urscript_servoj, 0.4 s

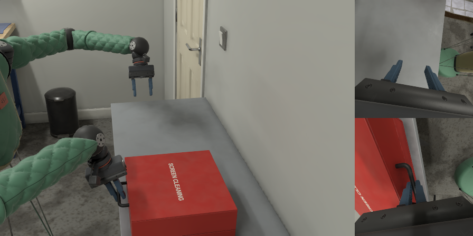R joints 86 87 -94 142 -114 74 -32, 528 -390 86, 35 0 -94, -94 -1 -35, 10. L joints 73 66 -71 119 106 -71 -41, 658 247 145, 0 -53 -85, -100 0 0, 59. Torso joints 603. Base. Camera 532 -1376 831, 15 88 -45, 99 -17 1
servoj([1.5097, 1.5119, -1.6384, 2.4797, -1.9813, 1.2981, -0.5540]) # right
rq_move(232) # right
servoj([1.2782, 1.1567, -1.2395, 2.0791, 1.8481, -1.2389, -0.7111]) # left
rq_move(119) # left
set_torso([0.603])
set_base([0.000, 0.000, 0.0000])

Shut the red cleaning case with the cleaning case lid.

servoj([1.5097, 1.5087, -1.6370, 2.4805, -1.9798, 1.3059, -0.5414]) # right
rq_move(204) # right
servoj([1.2790, 1.1573, -1.2389, 2.0801, 1.8485, -1.2393, -0.7105]) # left
set_base([0.000, 0.000, 0.0001])
